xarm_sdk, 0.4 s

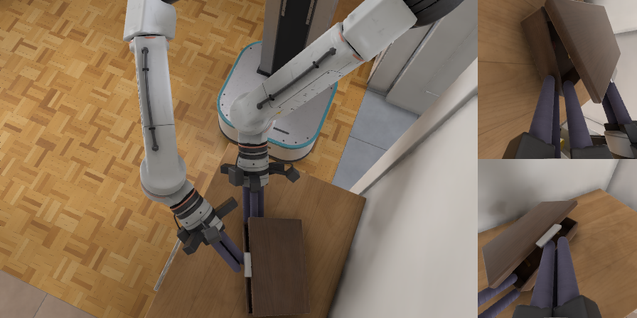R 859 172 94, 34 80 -50, 81 2 58, 8. L 751 164 46, 71 33 -63, 57 27 78, 20. Camera 936 206 955, -32 -14 -94, -40 92 0
right.set_servo_cartesian([859.2, 172.0, 93.7, 130.7, -40.1, 128.2])
right.set_gripper_position(60)
left.set_servo_cartesian([751.2, 164.4, 45.6, 128.8, 0.0, 115.3])
left.set_gripper_position(145)

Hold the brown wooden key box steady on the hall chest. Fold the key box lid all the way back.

right.set_servo_cartesian([844.0, 204.6, 147.5, 130.7, -40.1, 128.2])
right.set_gripper_position(2)
left.set_servo_cartesian([750.7, 164.1, 39.8, 128.8, -0.1, 115.2])
left.set_gripper_position(141)
